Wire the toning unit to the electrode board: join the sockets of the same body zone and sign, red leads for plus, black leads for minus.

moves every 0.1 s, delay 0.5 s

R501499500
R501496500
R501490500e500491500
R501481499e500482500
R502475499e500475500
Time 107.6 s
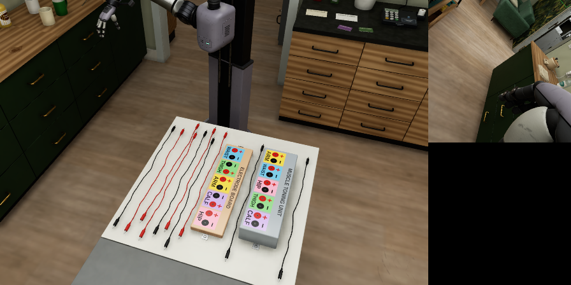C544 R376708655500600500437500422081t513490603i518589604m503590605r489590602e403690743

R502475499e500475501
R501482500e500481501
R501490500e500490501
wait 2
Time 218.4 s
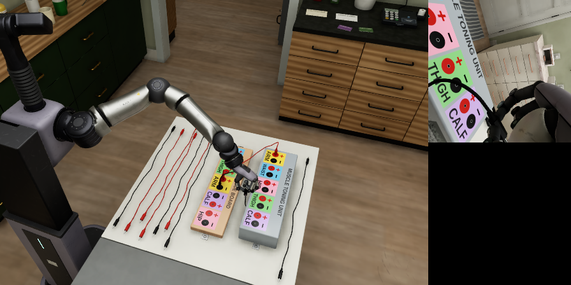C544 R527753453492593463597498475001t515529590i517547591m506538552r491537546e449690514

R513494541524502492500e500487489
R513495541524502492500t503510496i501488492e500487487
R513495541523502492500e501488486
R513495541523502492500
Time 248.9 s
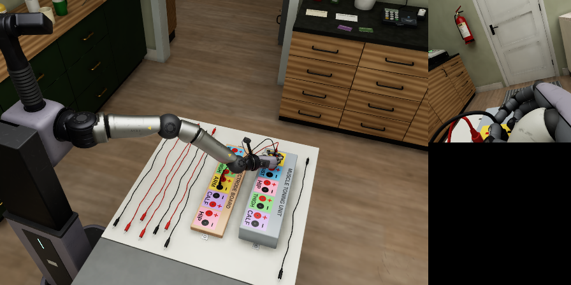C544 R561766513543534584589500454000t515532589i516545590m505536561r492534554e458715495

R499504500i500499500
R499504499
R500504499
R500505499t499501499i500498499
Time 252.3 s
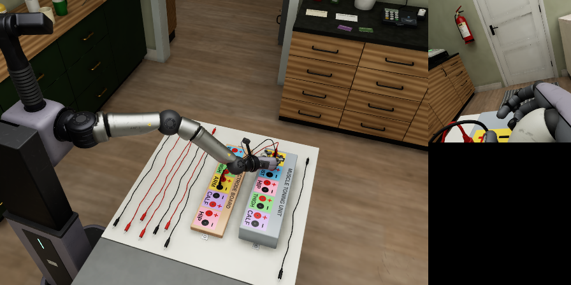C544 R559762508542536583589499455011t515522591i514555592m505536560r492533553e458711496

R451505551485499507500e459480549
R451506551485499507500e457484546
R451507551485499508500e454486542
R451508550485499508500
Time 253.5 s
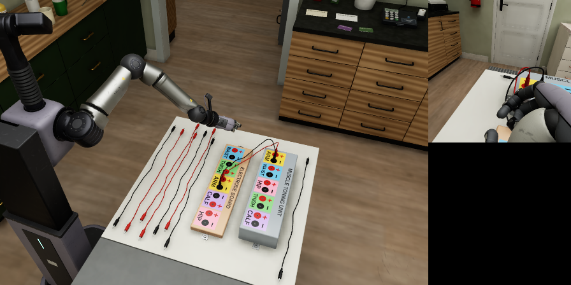C544 R516757547530574560590500456009t515524591i514555592m505536562r491533555e425680535

R478541521494500503500
R486535513
R493525506
hold
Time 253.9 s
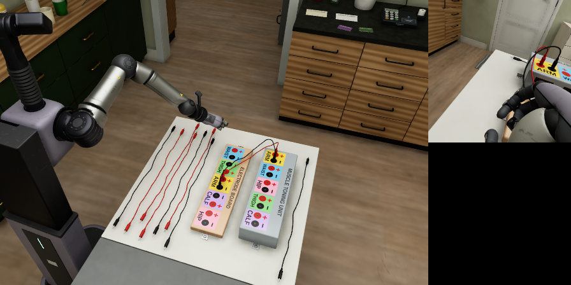C544 R503770560523584548590500457009t515524591i514555592m505536562r491533555e416685543

hold
R499500500
hold
hold
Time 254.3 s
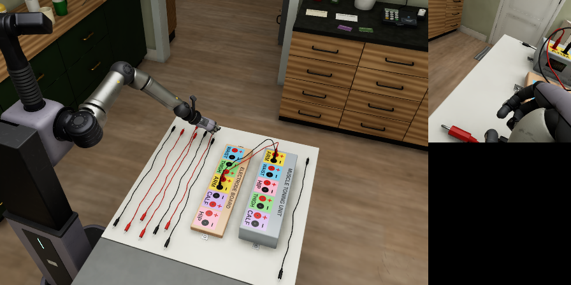C544 R497783567521588542590500457009t515524591i514555592m505536562r491533555e411695547

hold
hold
R500499499
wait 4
R501504507
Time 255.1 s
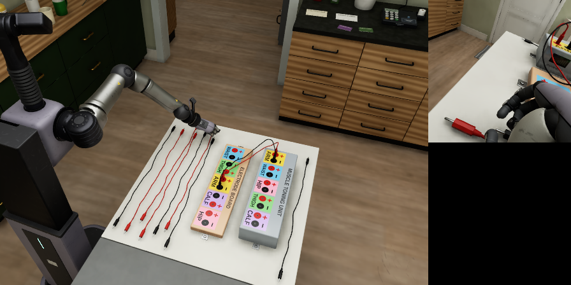C544 R496786567520588542590500457009t515524591i514555592m505536562r491533555e411698548

R504510514
R505514518500500501500
R504516517
R502514513
R501512508
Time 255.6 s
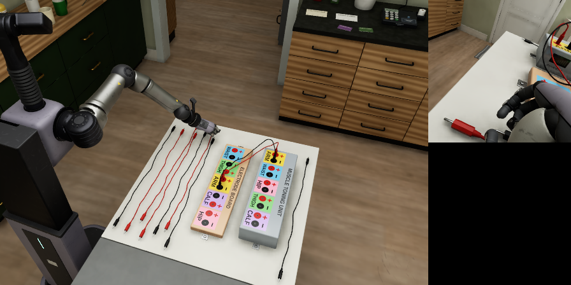C544 R497786567520588542590500457009t515524591i514555592m505536562r491533555e411699548

R500510504
R500508501
hold
hold
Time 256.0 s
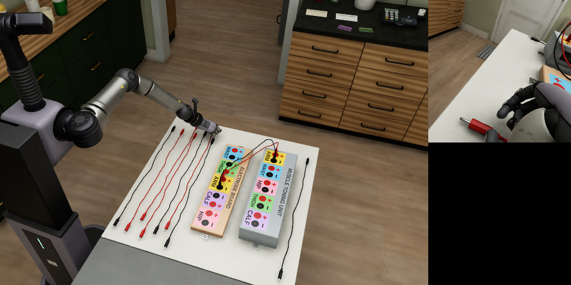C544 R498791572520588542590501457009t515524591i514555592m505536562r491533555e414703547

hold
Rt500504500i501496500
Ri501495500
Rt500504500i501495500
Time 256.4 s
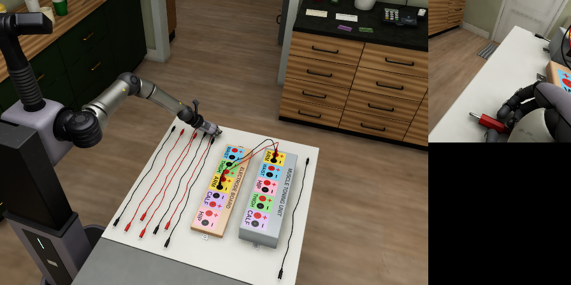C544 R499794574520588542590501457009t515524591i514555592m505536562r491533555e415707547

Ri500495500
Rt499502500i500495500
Rt499497500i500499500
Rt501507495i502491494m500500499r500500499
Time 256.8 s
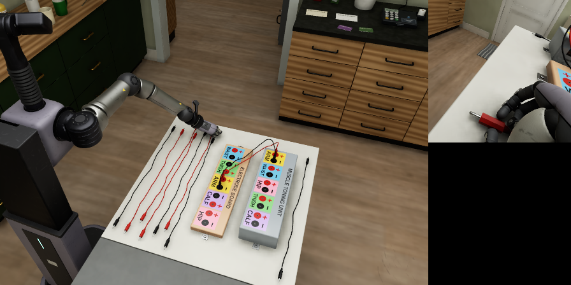C544 R499795574520588542590501457007t515525591i515553592m505536562r491533555e415707547

Rt502518489i504484487m500500497r500500498
Rt503524484i505480483r500500497
Rt502519488i504483487m500500497
Rt501516491i503484490m500500497r500500498
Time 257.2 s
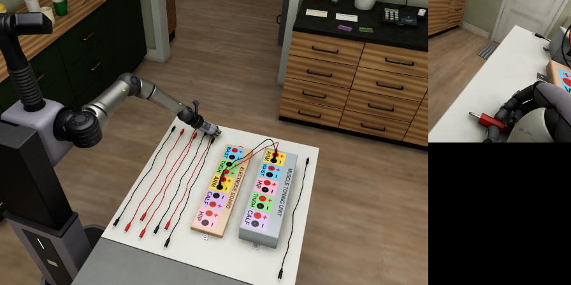C544 R499795574520588542590501457002t515527591i515548592m505536562r491533555e415707547

Rt501513493i503486492r500500498
Rt501516491i503484490m500500497r500500498
Rt501512493i503488492r500500498
Rt500511494i502489493m500500498r500501498
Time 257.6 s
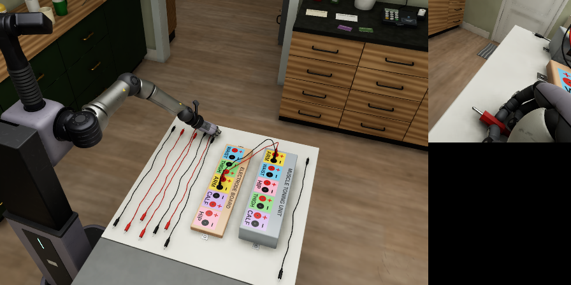C544 R499795574519588542590501457001t515529590i516547591m505536559r491533553e415707547

R499496500t501511494m500500498r500501498
R499490499m500501498r500501498
R499482498
R498472496
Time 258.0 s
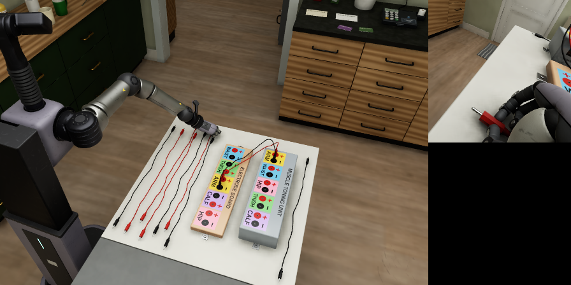C544 R499795574520588542590501457000t515529590i516547592m505537556r492534550e415707547

R496466491r500501499
R493462482
R490465476
R490472474
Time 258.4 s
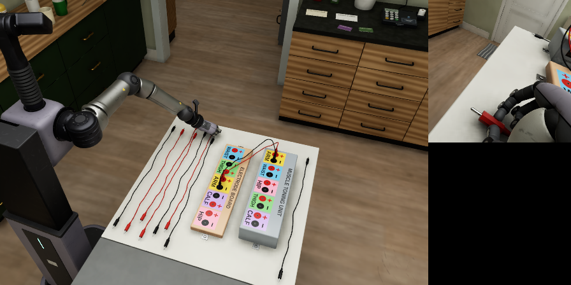C544 R499793574519589542590501457001t515529590i517547592m505537553r491535548e415707547

R492481478
R495489486
hold
hold
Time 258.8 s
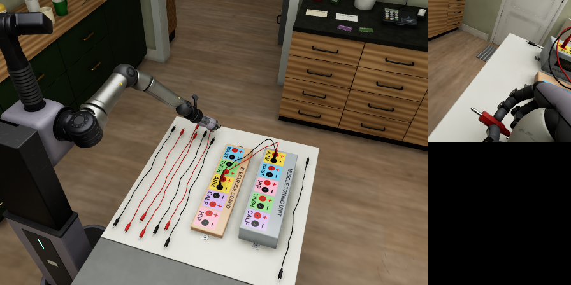C544 R498783570520588542590501457001t515529590i517547592m505538553r491536547e414697547

hold
hold
R498500500
Re499502502
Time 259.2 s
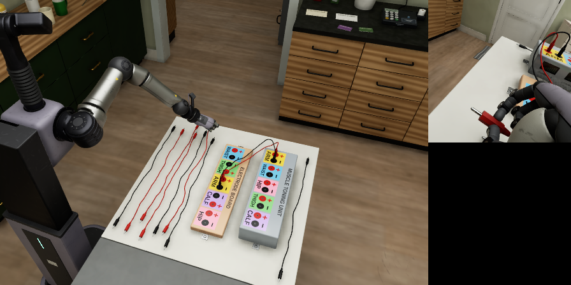C544 R496777564520588543590501457001t515529590i517547592m505538553r491536547e411689546

Re499502503
Re500500504
Re501499504
Re501499504
Re500500504
R499499499e500500503
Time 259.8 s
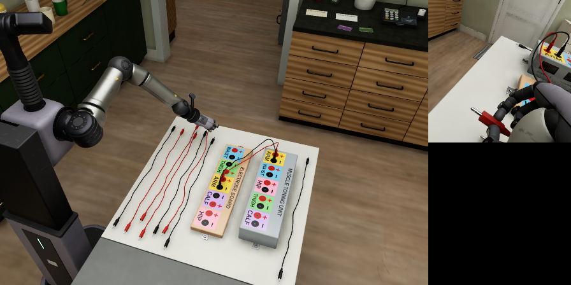C544 R496777564519588542590501457001t515529590i517547592m505538553r491536547e411689546

Re500500502
R499498499
hold
R499498500
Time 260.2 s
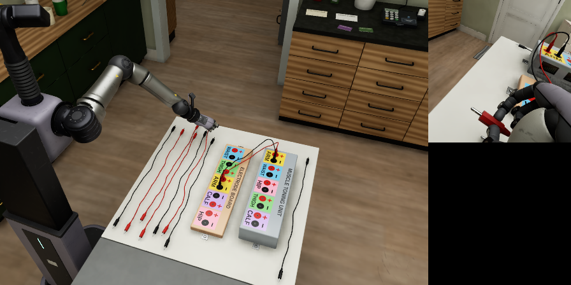C544 R496777564520588542590501457001t515529590i517547592m505538553r491536547e411689547

hold
hold
R496495490496499501500
R494490479492498502500
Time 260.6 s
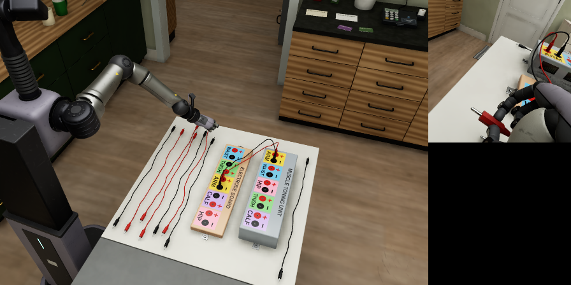C544 R496777564520588542590501457001t515529590i517547592m505538553r491536547e411689548

R491486467486496503500t502511494i501488492r500501500
R490483460482495504500
R489483459479494505500
R490483460477494505500
R491484463476494505500
R492485465476494505500
